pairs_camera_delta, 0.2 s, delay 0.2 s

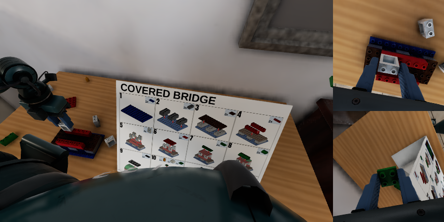R 342 -60 285, 0 63 78, -52 66 -54, 31. L -355 43 517, 0 64 77, 99 13 -11, 36. Base. Head 22 50. Camera 514, 0 -64 -77

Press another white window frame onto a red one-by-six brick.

R: position x=+0 y=+0 z=+0 grip=-31 | L: position x=+0 y=-8 z=-9 rotation rx=+0.0 ry=+0.2 rz=+0.2 grip=+10 | base forward=+0 left=+0 turn_left=+0.0 | head pan=-0.1 tilt=+0.0
